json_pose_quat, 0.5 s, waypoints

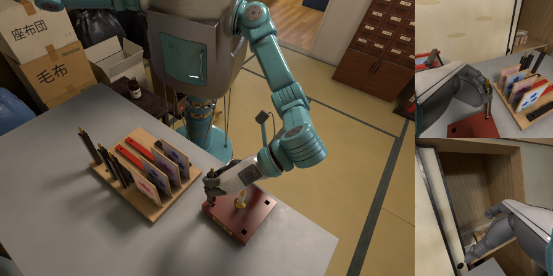R 525 -292 480, 85 26 -45, 44 -83 36, 96, tips 15 -12 123, 21 106 124, 4 106 125. L 593 335 191, -17 -59 -79, -96 27 1, 12, tips 15 -34 124, 24 -61 125, 7 -61 124. Base. Camera 868 434 690, -59 -26 -77, -43 90 3
{"right": {"position": [0.525, -0.292, 0.480], "rotation": [0.031, 0.800, 0.293, 0.523], "gripper": 0.096, "thumb": [0.015, -0.012, 0.123], "index": [0.021, 0.106, 0.124], "middle": [0.004, 0.106, 0.125]}, "left": {"position": [0.593, 0.335, 0.191], "rotation": [0.263, 0.573, -0.752, 0.194], "gripper": 0.012, "thumb": [0.015, -0.034, 0.124], "index": [0.024, -0.061, 0.125], "middle": [0.007, -0.061, 0.124]}, "base": [0.000, 0.000, 0.000]}

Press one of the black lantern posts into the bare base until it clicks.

{"left": {"position": [0.591, 0.341, 0.191], "rotation": [0.262, 0.571, -0.749, 0.208], "gripper": 0.000, "thumb": [0.018, -0.057, 0.114], "index": [0.022, -0.049, 0.121], "middle": [0.005, -0.050, 0.119]}}
